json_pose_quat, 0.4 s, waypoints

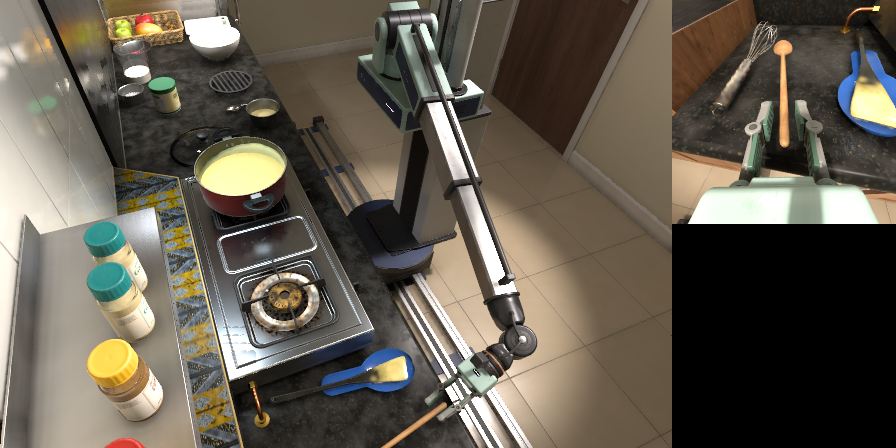R 423 947 27, 93 18 -31, 19 -98 0, 28. Base. Camera 774 1197 996, -26 -63 -73, -93 37 1
{"arm": {"position": [0.423, 0.947, 0.027], "rotation": [0.055, -0.806, -0.076, -0.585], "gripper": 0.028}, "base": [0.000, 0.000, 0.000]}

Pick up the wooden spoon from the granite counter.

{"arm": {"position": [0.423, 0.947, 0.015], "rotation": [0.055, -0.806, -0.076, -0.584], "gripper": 0.027}}
